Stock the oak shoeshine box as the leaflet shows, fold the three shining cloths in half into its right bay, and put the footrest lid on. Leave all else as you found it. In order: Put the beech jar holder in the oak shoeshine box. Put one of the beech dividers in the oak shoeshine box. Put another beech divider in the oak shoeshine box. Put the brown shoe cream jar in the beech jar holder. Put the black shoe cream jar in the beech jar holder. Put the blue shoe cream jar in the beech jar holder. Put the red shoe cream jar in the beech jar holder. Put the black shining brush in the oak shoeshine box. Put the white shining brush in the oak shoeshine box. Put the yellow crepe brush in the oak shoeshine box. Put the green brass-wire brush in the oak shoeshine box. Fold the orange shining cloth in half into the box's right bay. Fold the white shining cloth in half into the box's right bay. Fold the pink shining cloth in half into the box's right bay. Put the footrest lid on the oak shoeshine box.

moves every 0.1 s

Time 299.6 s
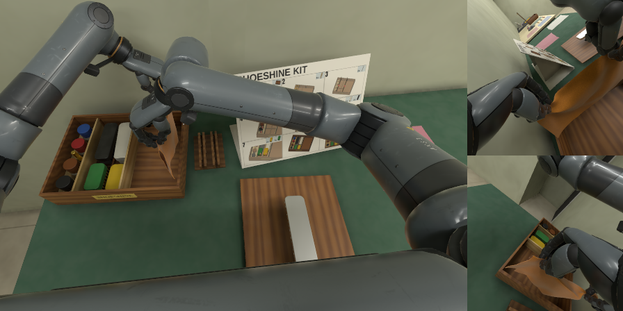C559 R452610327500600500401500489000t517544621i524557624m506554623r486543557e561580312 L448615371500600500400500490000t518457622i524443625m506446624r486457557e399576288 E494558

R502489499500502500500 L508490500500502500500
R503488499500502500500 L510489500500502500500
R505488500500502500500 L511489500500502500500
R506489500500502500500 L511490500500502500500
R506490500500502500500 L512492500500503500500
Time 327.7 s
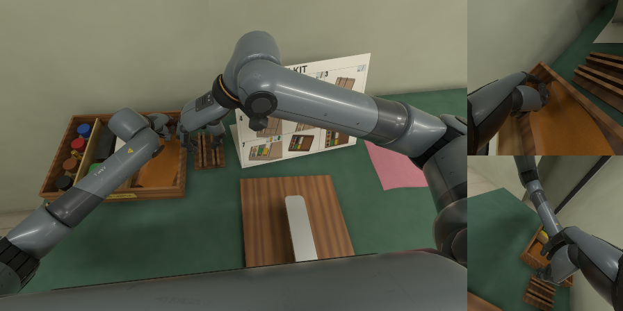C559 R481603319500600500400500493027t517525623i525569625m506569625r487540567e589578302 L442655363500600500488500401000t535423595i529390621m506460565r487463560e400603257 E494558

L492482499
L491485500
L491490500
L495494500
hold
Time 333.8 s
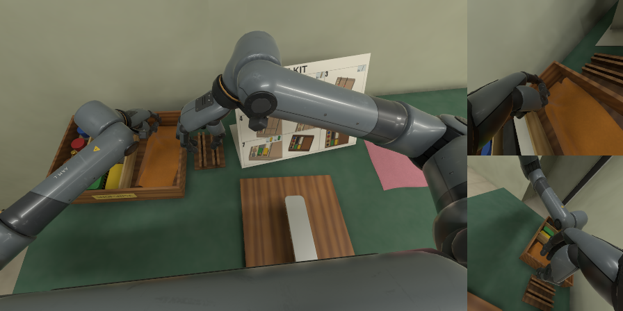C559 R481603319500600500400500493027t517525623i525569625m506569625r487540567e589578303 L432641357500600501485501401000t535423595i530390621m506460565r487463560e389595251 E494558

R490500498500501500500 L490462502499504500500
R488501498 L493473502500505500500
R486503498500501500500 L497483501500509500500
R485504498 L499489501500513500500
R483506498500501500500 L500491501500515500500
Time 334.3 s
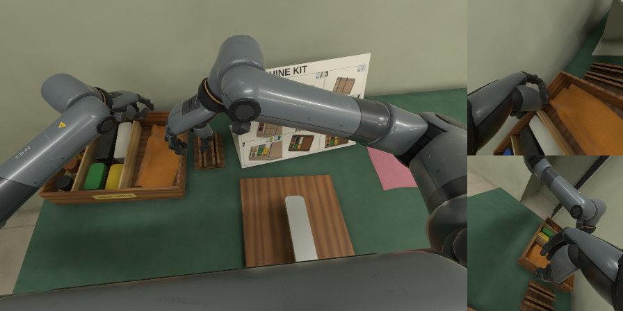C559 R474604318500600500400500494027t517525623i525569625m506569625r487540567e583579305 L429627358500600500471500404000t535423595i530390621m506460565r487463560e384588253 E494558

R482508499500502500500 L500493500500515500500
R481509499 L500494500500515500500
R480509498500501501500 L500495500500515500500
R480510498500502500500 L500495500500515500500
R480510499 L501496500499515500500
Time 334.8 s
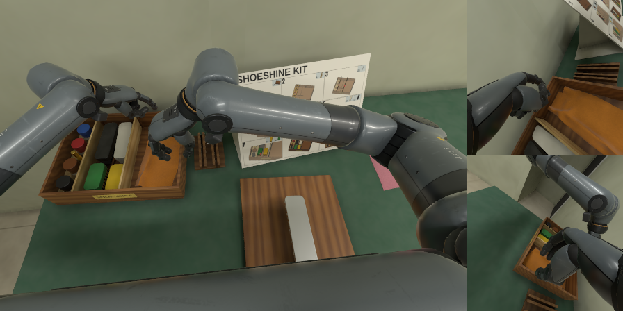C559 R464609317501600499400501497027t517525623i525569625m506569625r487540567e574582308 L429624358499600501445500416000t535423595i530390621m506460565r487463560e381582255 E494558

R481509499 L501497501499514500500
R481509499501501501500t500497500i500503500m500503500 L500498500500514500500
R481508498500502501500t500491500i501508500m500508500 L500498500500515500500
R482507497500502501500t500488500i501512500m500512500 L500498500500515500500
R482507498500502500500t500490500m500509500 L500499500500515500500
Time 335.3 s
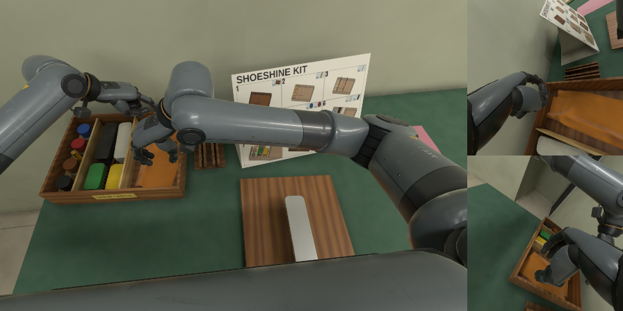C559 R453613316500600500400500499041t517518624i526576625m506576625r487540567e565584309 L429623358499600501425500434000t535423595i530390621m506460565r487463560e381580259 E494558

R482508499500502500500 L500500500500515500500
R482507499501502500500 L501500500499515500500
R483507498501502500500 L500500499499514500500
R482507498500503501500 L500500499500514500500
R482507498 L500500499500515500500
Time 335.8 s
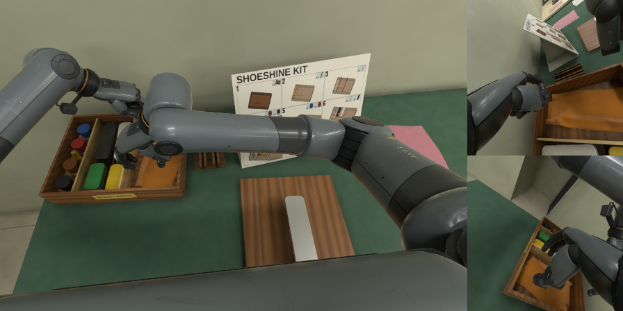C559 R444617316500600500400500504052t517513624i527581625m506581625r487540567e556586309 L429623358500600500410500457000t535423595i530390621m506460565r487463560e383579264 E494558

R482507497500502500500 L501500499500515500500
R482507498500502500500 L501501499500515500500
R482506498500502500500 L500501499500515500500
R482506498501502500500 L500501499499515500500
R482506498501502501500 L500501499499514500500
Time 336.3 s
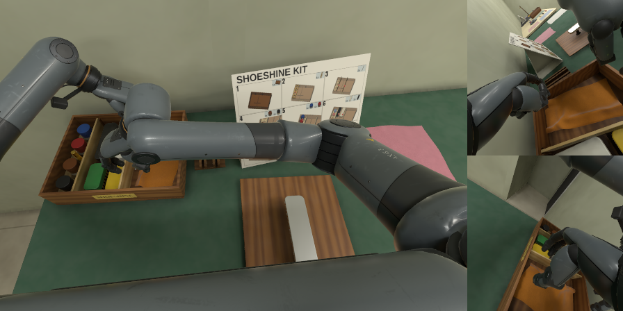C559 R434621314501600500400501507052t517513624i527581625m506581625r487540567e547587308 L429624357500600500401500485000t535423595i530390621m506460565r487463560e386578270 E494558

R482507498500502501500 L500501499500514500500
R484506498500502500500 L501501499500513500500
R486505498500502500500 L501501499500512500500
R489504499 L500501499500510500500
R492503499 L500501500500507500500
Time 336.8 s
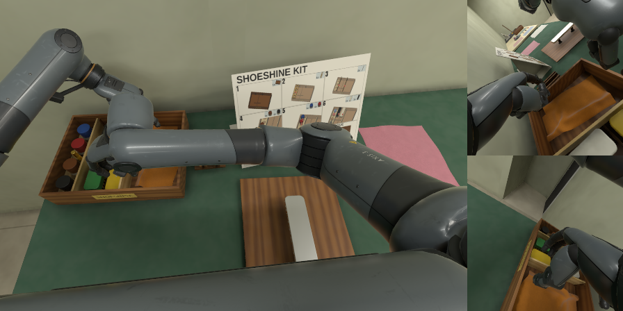C559 R426624313500600499401500510052t517513624i527581625m506581625r487540567e539587307 L429624357500600501400500508000t535423595i530390621m506460565r487463560e389578275 E494558

R496501500
hold
R500500499500501500500
R500500499
hold
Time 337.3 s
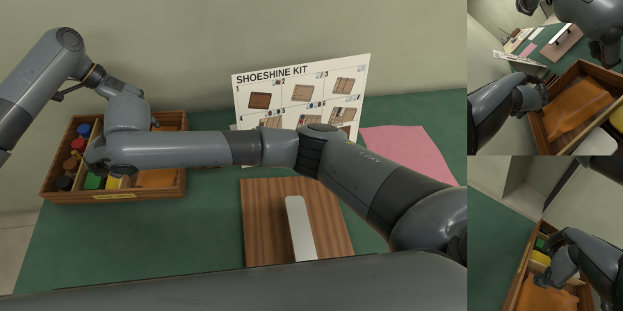C559 R424624313500600499401500511052t517513624i527581625m506581625r487540567e538587307 L429624357500600500401500511000t535423595i530390621m506460565r487463560e390578276 E494558

hold
Lt500507508m500501504
Lt497527522i500502501m500500521r500499501
Lt490561531i500504503m500473552r500499504
Lt485572522i499506504m500440554r500498506
Lt485561507i500503502r500498506
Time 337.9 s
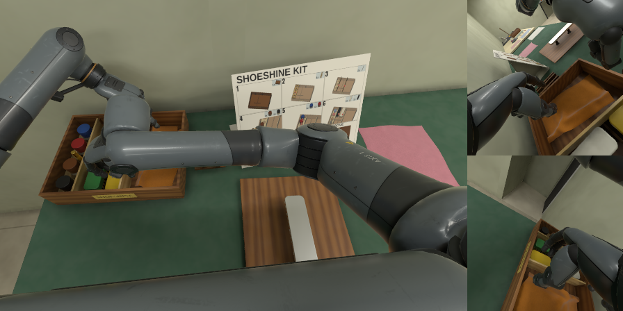C559 R424624313500600500401500511052t517513624i527581625m506581625r487540567e538587307 L429624357500600500401500511042t527475627i529393623m506438616r487462563e390578276 E494558

Lt490538495m500461509
Lm500480499
Lm500489499
hold
hold
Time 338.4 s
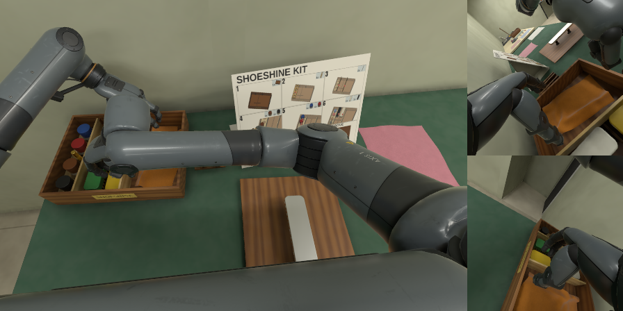C559 R424624313500600500401500511052t517513624i527581625m506581625r487540567e538587307 L429624357500600500401500511096t517512622i529394624m506393625r487460567e390578276 E494558

hold
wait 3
B495500500
B484500499
B470500498
B458500497
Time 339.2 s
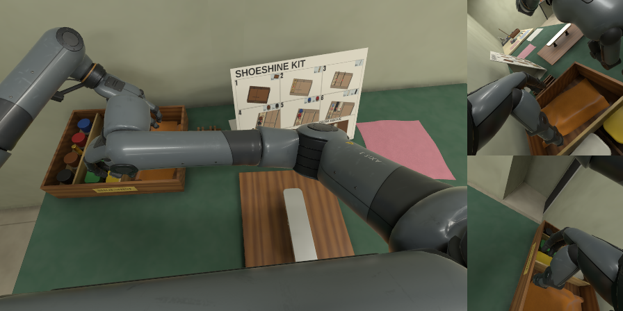C559 R425625313500600499401501511052t517513624i527581625m506581625r487540567e538587307 L429625356500600500401500511096t517512622i529394624m506393625r487460567e390578276 E494558

B448500496
B441500496
B438500495
L500500500 B438500495
B441500495
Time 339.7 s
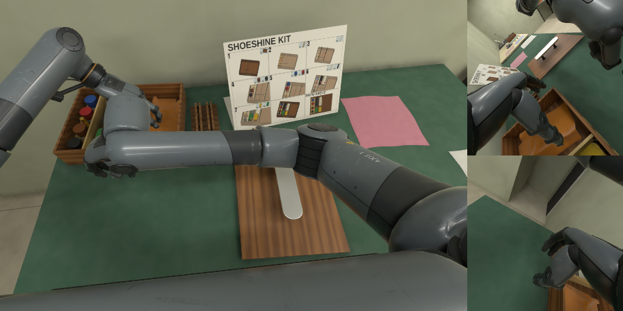C559 R424624313500600500401500511052t517513624i527581625m506581625r487540567e538587310 L429624357500600500401500511096t517512622i529394624m506393625r487460567e390578279 E494558

B447500496
B456500497
B467500498
B481500499
B493500498
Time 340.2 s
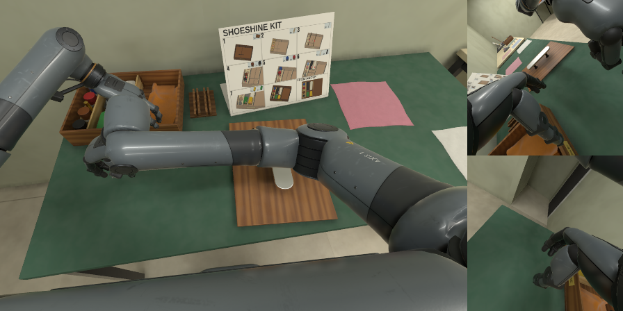C558 R424624314500600500401500511052t517513624i527581625m506581625r487540567e538587308 L429624357500600501401500511096t517512622i529394624m506393625r487460567e390578278 E494558

B500500495
B501500488
B500500479
B500500471
R502498499 L502498499 B500500464
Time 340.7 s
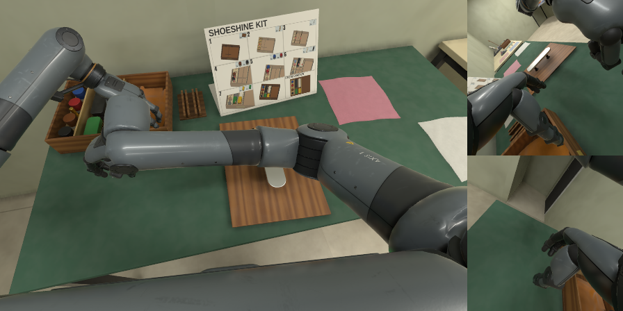C558 R424624313500600500401500511052t517513624i527581625m506581625r487540567e537587308 L429624357500600500401500511096t517512622i529394624m506393625r487460567e389578275 E494558

L502500501 B500500457
B500500451
B500500444
B500500439
B500500434
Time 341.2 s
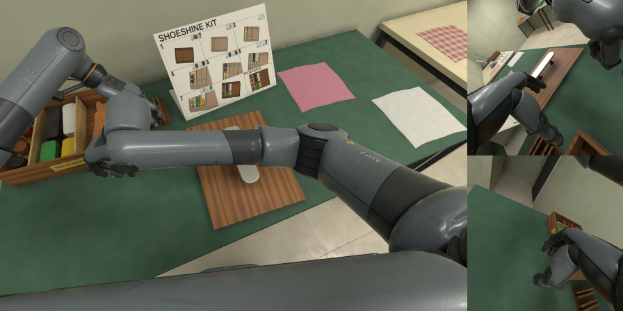C559 R425624314500600500401500511052t517513624i527581625m506581625r487540567e536587308 L430624357500600500401500511096t517512622i529394624m506393625r487460567e389578274 E494558

R501500500 L502499500500501501500 B500500429
B500500424
L501500500500500500500 B500500421
B500500419
R501499499 B500500417
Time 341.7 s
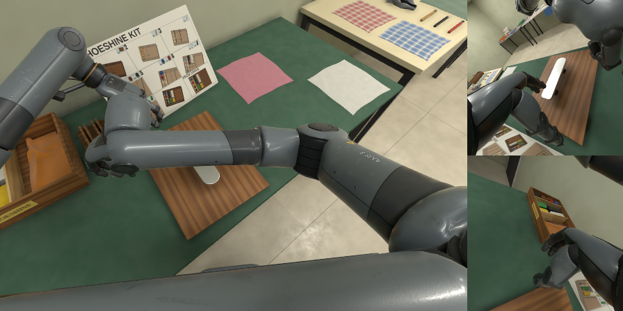C559 R425624314500600499401500511052t517513624i527581625m506581625r487540567e536587308 L430624357500600500401500511096t517512622i529394624m506393625r487460567e389578273 E494558

B500500415
B500500414
B500500414
B500500415
B500500417
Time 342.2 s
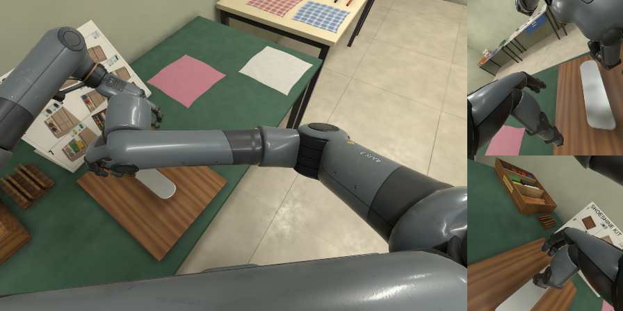C559 R425624314500600499401500511052t517513624i527581625m506581625r487540567e536587308 L430624357500600500401500511096t517512622i529394624m506393625r487460567e389578273 E494558

B500500419
B500500422
B499500426
B499500430
B500500435
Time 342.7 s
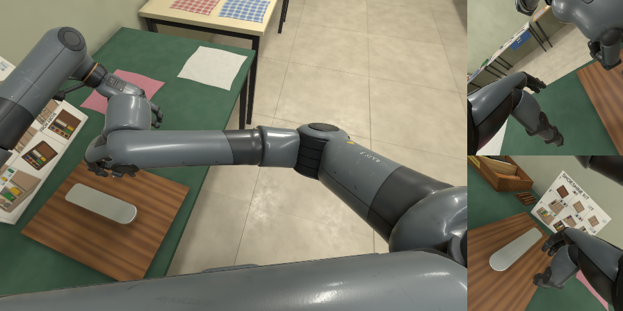C559 R425624314500600499401500511052t517513624i527581625m506581625r487540567e536587308 L430624357500600500401500511096t517512622i529394624m506393625r487460567e389578274 E494558

B500500441
L499500500 B500500446
B500500453
R499500499 B500500460
B500500467
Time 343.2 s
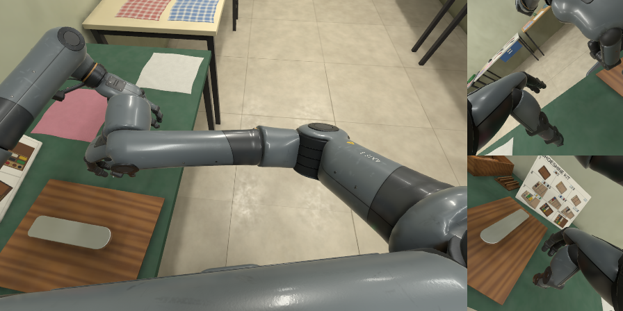C559 R424624313500600499401500511052t517513624i527581625m506581625r487540567e537587307 L430624357500600500401500511096t517512622i529394624m506393625r487460567e389578275 E494558

L499500499 B500500474
B500500481
B500500489
R499500499 L498499499 B501500496
B505500500
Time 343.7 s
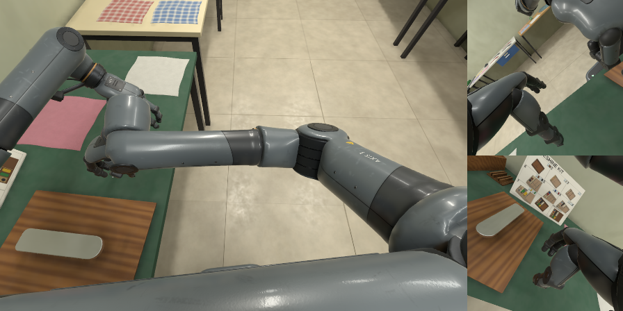C559 R424624313500600500401500511052t517513624i527581625m506581625r487540567e538587307 L429624357500600500401500511096t517512622i529394624m506393625r487460567e390578276 E494558

B513500501
B521500501
B529500500
B536500500
B543500500
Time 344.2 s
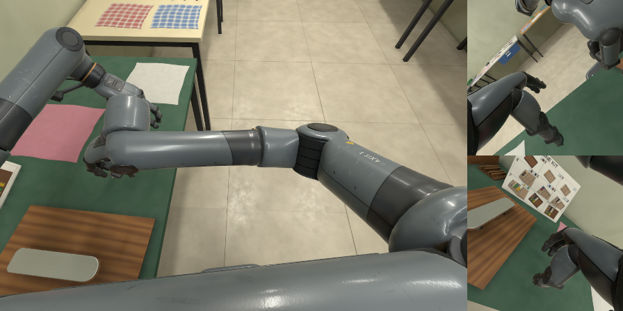C559 R424624313500600500401500511052t517513624i527581625m506581625r487540567e538587305 L429624357500600500401500511096t517512622i529394624m506393625r487460567e390578274 E494558

B549500500
B555500500
B559500500
B563500500
L501501501 B566500499
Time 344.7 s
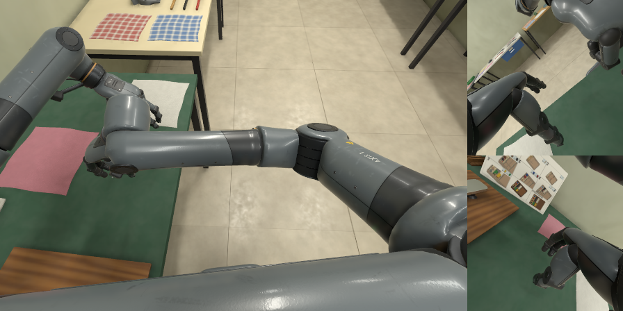C559 R424624313500600500401500511052t517513624i527581625m506581625r487540567e538587303 L429624357500600500401500511096t517512622i529394624m506393625r487460567e390578273 E494558

B567500499
B569500499
B569500500
B568500500
B566500499
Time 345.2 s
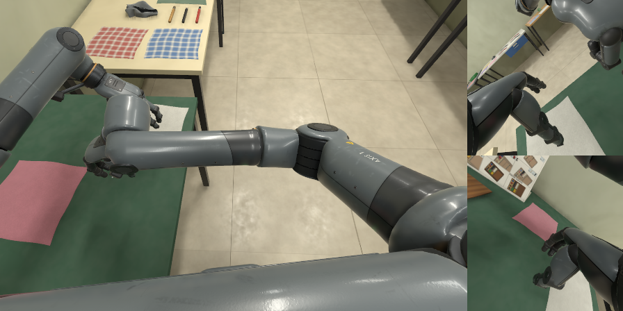C559 R424624313500600499401500511052t517513624i527581625m506581625r487540567e538587303 L429624357500600500401500511096t517512622i529394624m506393625r487460567e390578272 E494558

B563500499
L500499499 B559500499
B554500500
B549500500
B543500500
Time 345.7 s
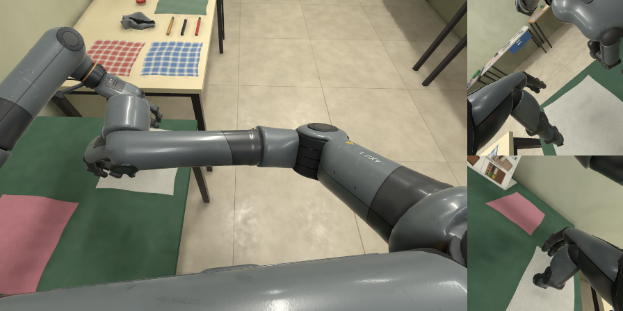C559 R424624313500600499401500511052t517513624i527581625m506581625r487540567e538587304 L429624357500600500401500511096t517512622i529394624m506393625r487460567e390578273 E494558

B537500500
B529500500
B521500500
B513500500
hold
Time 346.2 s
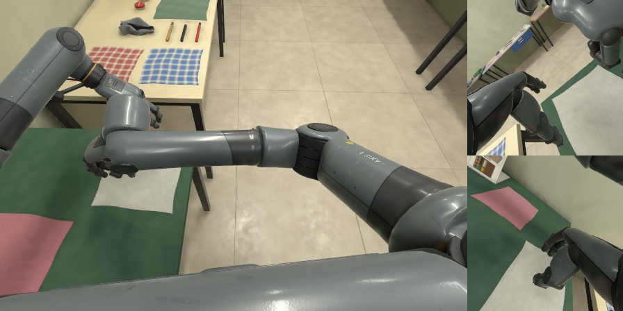C559 R424624313500600499401500511052t517513624i527581625m506581625r487540567e538587306 L429625357500600500401500511096t517512622i529394624m506393625r487460567e390578275 E494558

hold
hold
B500500500
hold
hold
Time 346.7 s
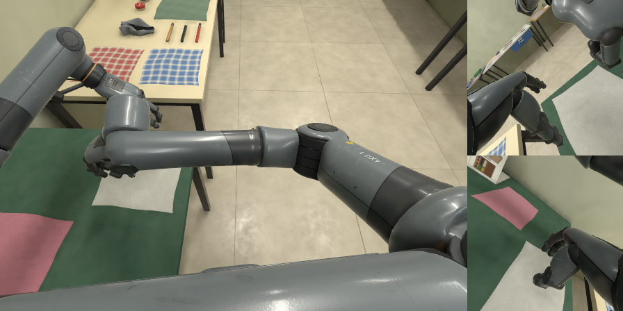C559 R424624313500600499401500511052t517513624i527581625m506581625r487540567e538587307 L429624357500600500401500511096t517512622i529394624m506393625r487460567e390578276 E494558

hold
hold
R500504498 L501504499t499491502i500502501m500502500
R499509497 L501509500t499485502i499507501m500508500
R497515496500499501500 L502515500500499499500t500483501i499511501m500512500
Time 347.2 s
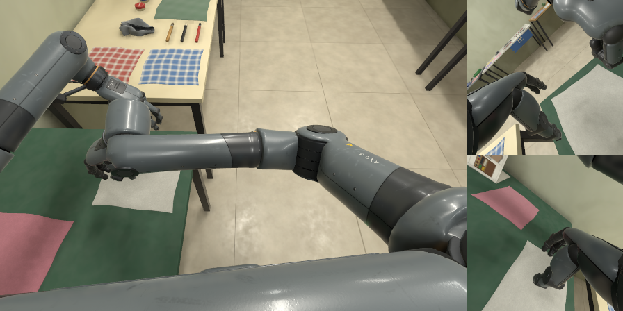C559 R424627312500600500401500511052t517513624i527581625m506581625r487540567e538588306 L429627357500600500401500511087t517502624i528400625m506398624r487460567e390578276 E494558

R497519496 L502520500t500487500i499512500m500512500
R497523495501499501500 L502524500500500499500t500488500i499511500m500512500
R497525494501499502500 L502525500500499499500i499512500m500512500
R498526495500499502500 L502526500500499499500i500505500m500508500
R499526497500499501500 L502527500500499499500t500491500m500501500r500500499
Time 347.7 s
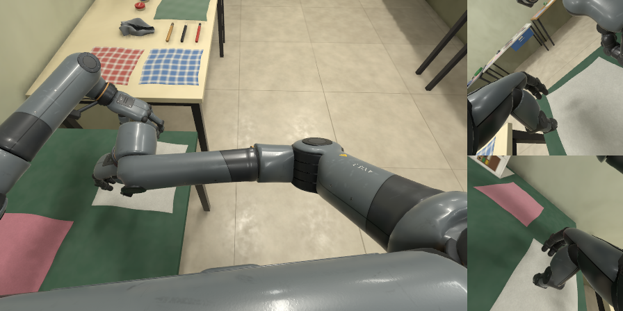C559 R422639310498600500400498509052t517513624i527581625m506581625r487540567e538593302 L431640357502600500400502510056t517487624i527415625m506415625r487460567e393583276 E494558

R499526499501499501500 L501527500500499499500t500499500i500502500m500502500r500499500
R500526499 L500526500500500499500t500499500i500502500m500502500
R501524499 L500523500t501491499i499508500m500508499r500500498
R501522500 L500521500t500503500i500503500m500503500r500501500
R500517500 L500517500t500504500
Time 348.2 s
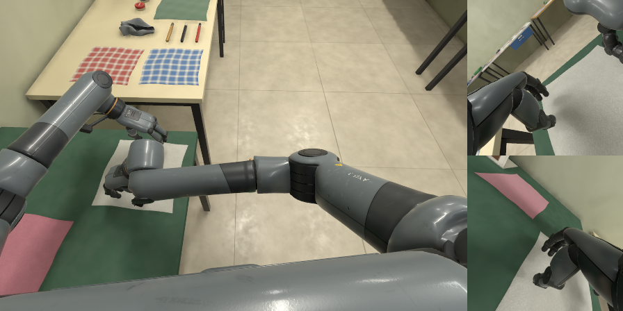C559 R422652310497600501400497508052t517513624i527581625m506581625r487540567e537597299 L431653357503600500400503509046t517483623i527420625m506420624r487460566e397587277 E494558

R500511500 L500512500r500500501
R500506500 L500506500
hold
hold
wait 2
R501503500 L500503500
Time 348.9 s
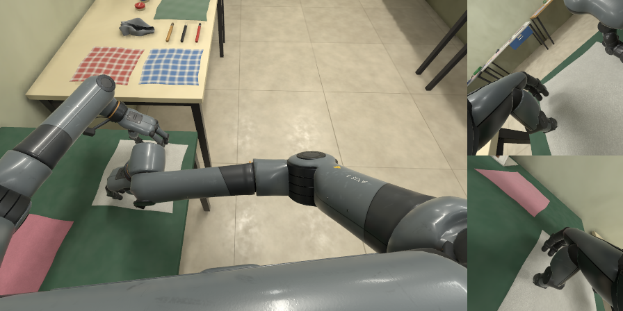C559 R422654310497600501400497508052t517513624i527581625m506581625r487540567e537598298 L431655357503600500400503509051t517487624i527419625m506419624r487460566e398588277 E494558

R501507500 L500506500
R500509500 L501509500
R500509499 L500510500
R500508499 L500508500
R500507500 L500506500
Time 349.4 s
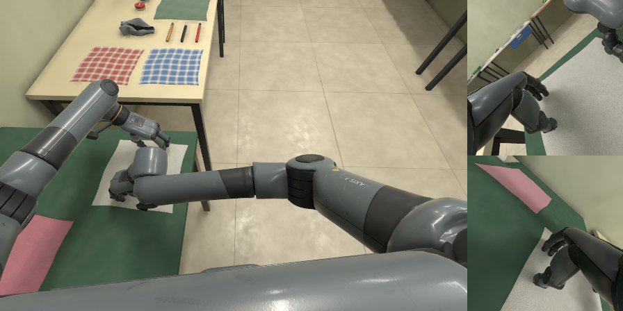C559 R422659310497600501400497508052t517513624i527581625m506581625r487540567e536599296 L431660357503600500400503509051t517487624i527419625m506419624r487460566e400590278 E494558

R500505500 L500504500
R500504500 L500503500
L500503500
R501504500
L500501500
hold
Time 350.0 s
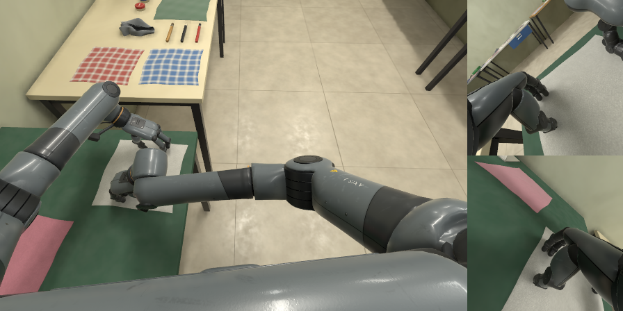C559 R422660310497600501400497508052t516512623i527581625m506581625r487540567e535599296 L431661357503600500400503509052t517488624i527419625m506419624r487460566e401590279 E494558

Rt501501500
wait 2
L500502500
Rt501503501i500498500m500498500 L500503500t500498500i500502500m500502500
Rt501505500m500497499r500500499 Lt500495500
Rt501502500m500498500r500499500 Lt500498500
Rt501507500i500497500m500497500r500500499 Lt501494500i500502500m500502500
Rt501502500i500498500m500498500r500500501 L500503501t500497500i500502500m500503500
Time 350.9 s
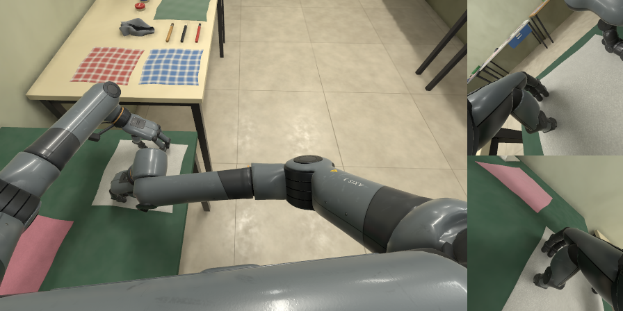C559 R422660310497600501400497508048t516513623i526578625m506578625r487540566e535599297 L430661357502600500400502509048t517486624i526422625m506421624r487460566e401590279 E494558

Rt501505500i500498500r500501500 Lt501494500i500503500
Rt502514499i500494500m500495499r500500498 Lt501484498i499507499m500507499r500500498
Rt501502500i500499500m500499500r500499500 Lt502476495i499511498m500510497r500500497
R500504501t501510499i500497499m500496499r500500499 L501503500t502475495i499511498m500510497
Rt501502500i500499500m500500501r500500501 Lt501486497m500507499r500500497
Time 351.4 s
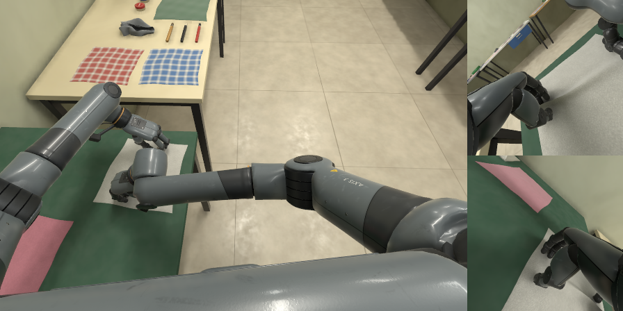C559 R422660310497600501400497508043t516514623i526574624m506574624r487540566e535599296 L431662357503600500400503509014t518464620i525433623m506433622r487460564e401590279 E494558

Rt501511499i500495500m500496500r500501499 Lt500499501i500504500m500503501r500500497
Rt502519497i499492499m500494498r500500497 Lt499505503
Rt501501500i500500501m500499500r500500501 Lt499506502i500501501m500500501r500500498
R499504501t501510499i500498500m500497500r500500501 Lt499506502i500499501m500498501r500500501
Rt500501501i500504501m500503502r500500503 Lt499510502i500495501m500495501r500500504
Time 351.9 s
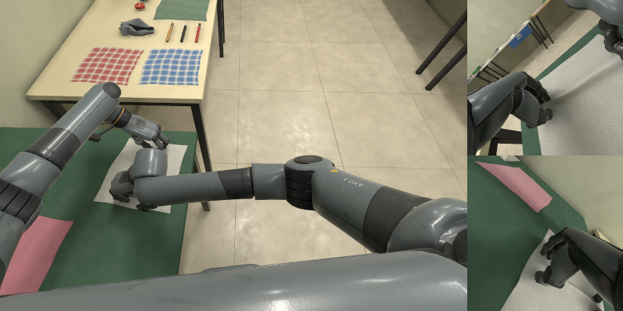C559 R422660310497600501400497508034t516519623i526570625m506570624r487540566e535599296 L431662357503600500400503509016t518467622i525435624m506434624r487460561e401590279 E494558

Rt500503501r500500501 Lt499512502i501493501m500493501r500500506
Lt499513502i501493501
Lt499513501
Rt501504500 Lt499512501
R500505501 Lt499511501
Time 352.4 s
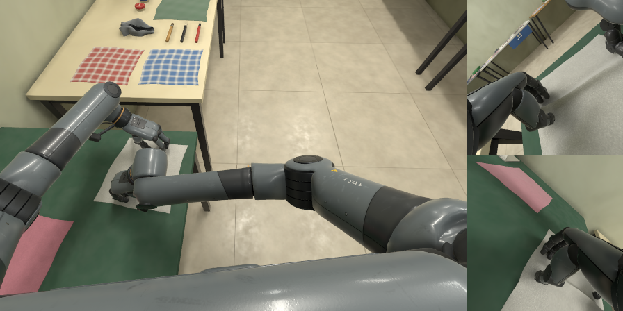C558 R421660310497600501400497508037t516519624i526572625m506572625r487540567e535599297 L431662357503600500400503509033t517477623i526427625m506427624r487460567e401590279 E494558

Ri500499500m500499500 Lt500504501i500502500m500502500
Rt501507499i500497499m500497499r500500499 Lt500497500i500503499
Rt501504500i500498500m500499500r500500501 L497504500t501490499i500506499m500504499r500500497
Rt501505500r500500501 Lt501485497i499507498m500506498
Rt501505499 Lt501488498m500504499r500500497
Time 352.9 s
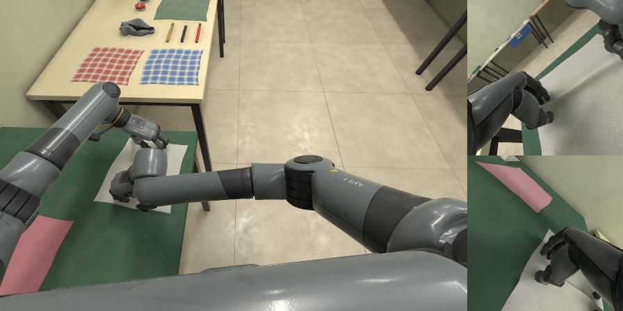C558 R422660310497600501400497508035t516519624i526570625m506571625r487540567e535599297 L430662357503600500400503509019t517469622i525434623m506433623r487460564e401590279 E494558

Rt501504499i500499500m500499500 L501503500t501490498i500504500m500503500r500500497
Rt501509498i500497499m500497499r500500499 Li500502500m500502500r500500497
R500505501t502518497i499493498m500493498r500500497 Lt500498500r500500497
Rt503526494i499489497m500490496 Lt500502501m500501500r500500497
Rt503529492i499490497m500490496r500500497 Lt500504501i500499501m500500501
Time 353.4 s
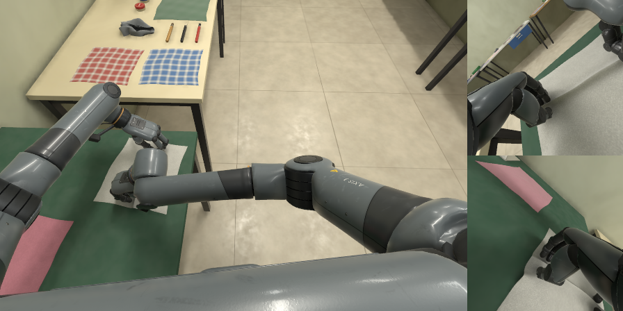C559 R422660310497600501400497508012t517533621i525561622m506562622r487540565e535599297 L430662357503600500400503509011t518464621i525437623m506435623r487460560e401590279 E494558

Rt502520494m500493498r500500497 Lt499504501i500498501m500499501r500499499
Rt499486504i501509502m500508503r500500502 Lt499505502r500499501
Rt498478506i501512504m500511504 Lr500499502
Rt498479505i501514504 Lt499505502r500500503
Rt499482503i501510502m500504501 Lr500501503
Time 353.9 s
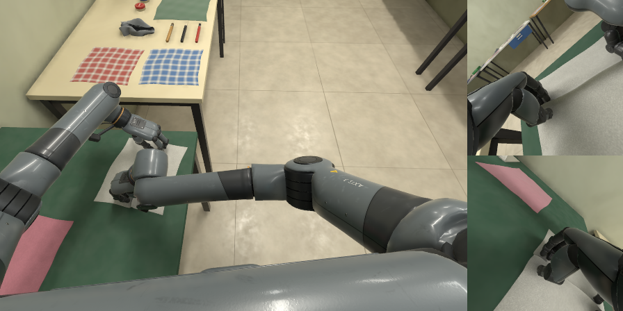C558 R421660310496600501400496508023t517530622i526569625m506569625r487540566e535599296 L431662357503600500400503509014t518466622i525436624m506434624r487459561e401590279 E494558

Rt499485502i501507501m500500501r500500501 Lr500501503
Rt499486502m500499500
Rt499487502
Rt499487502i500500501 Lr500500501
Ri500499500
Ri500496499 Lr500500501
